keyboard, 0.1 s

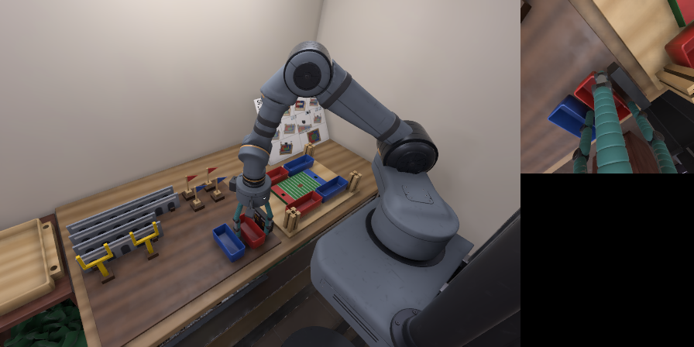R 14 669 546, 1 100 -1, 79 0 62, 89. Base. Camera 719, 4 63 78, 100 -6 0

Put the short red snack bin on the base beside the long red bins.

-
